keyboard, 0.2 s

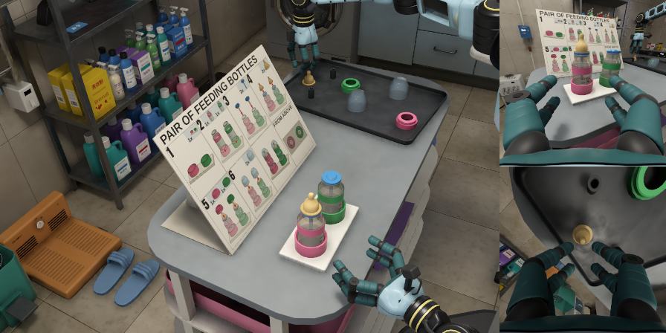R 110 761 1369, 0 100 0, 43 0 -90, 24, tips 19 -20 131, 19 20 131, -19 20 131, -19 -20 131. L 148 754 607, -60 0 80, 80 0 60, 72, tips 19 44 131, 19 -44 131, -19 -44 131, -19 44 131. Base. Camera 832, -5 64 76, 100 7 0

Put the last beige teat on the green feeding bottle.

R> f15
